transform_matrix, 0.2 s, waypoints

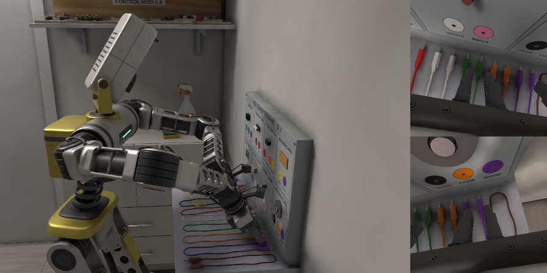R 543 -114 53, 56 14 -82, 24 -97 0, 20. L 510 6 53, 56 13 -82, 23 -97 0, 20. Base. Camera 492 -1059 685, -11 94 -32, 99 12 1
right matrix: 0.796 0.242 0.555 0.543 0.199 -0.970 0.137 -0.114 0.572 0.001 -0.820 0.053; gripper: 0.020
left matrix: 0.796 0.227 0.561 0.510 0.185 -0.974 0.131 0.006 0.576 0.000 -0.817 0.053; gripper: 0.020
base: 0.000 0.000 0.000

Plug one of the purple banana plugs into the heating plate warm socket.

right matrix: 0.796 0.240 0.556 0.545 0.197 -0.971 0.137 -0.114 0.572 0.000 -0.820 0.049
left matrix: 0.796 0.225 0.561 0.510 0.185 -0.974 0.128 0.007 0.576 0.001 -0.817 0.054
